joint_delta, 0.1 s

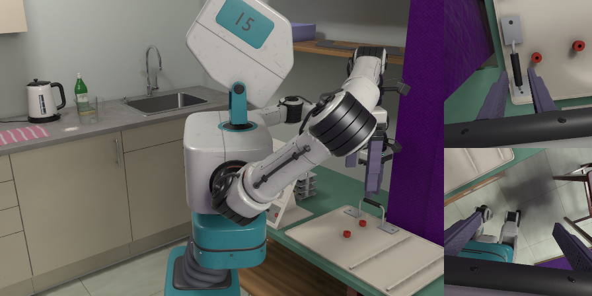R joints 144 36 -105 105 -44 98 -114, 342 -147 406, 0 0 -100, 0 -100 0, 128. L joints 91 43 -96 68 -87 85 -32, 571 330 120, 0 0 -100, -83 -55 0, 34. Torso joints 376. Base. Camera -12 -1095 821, 4 94 -34, 100 -5 -2

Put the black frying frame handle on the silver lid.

R500501500500500500499500 L494502499504495489502500 B500500500
